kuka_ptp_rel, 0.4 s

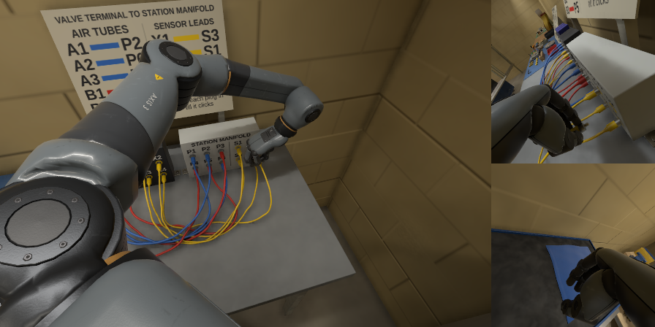R joints 101 128 -94 130 -108 103 -76, 348 -452 316, -1 1 -100, 3 -100 -1, 23, tips 17 27 123, 25 66 124, 6 66 125, -13 40 67. L joints 81 51 -102 63 -84 100 -11, 547 299 112, 5 6 -100, 80 -60 0, 8, tips 17 -34 123, 24 -58 125, 6 -59 124, -14 -43 56. Torso joints 756. Base. Head 35 48. Camera 115 45 649, 55 38 -74, 57 -82 0

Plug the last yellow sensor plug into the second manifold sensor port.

R: PTP_REL {A1 0.00, A2 0.07, A3 0.00, A4 0.02, A5 -0.01, A6 -0.03, A7 -0.04}
R: GRIP(22.4)
L: PTP_REL {A1 -0.56, A2 -1.80, A3 -0.49, A4 -8.95, A5 -1.37, A6 -0.29, A7 -7.99}
L: GRIP(0.0)
